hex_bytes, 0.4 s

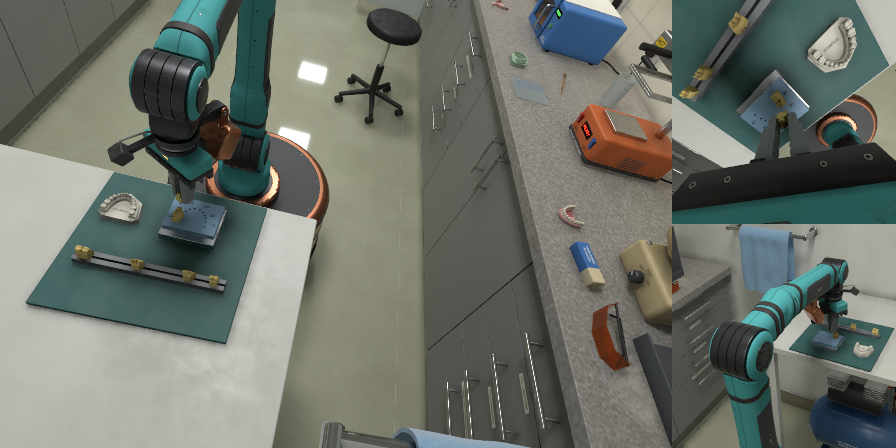R -151 581 473, 0 100 0, -79 0 61, 13. Camera 673, 18 78 60, 98 -22 0

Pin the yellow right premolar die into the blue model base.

803800818800800800FFF
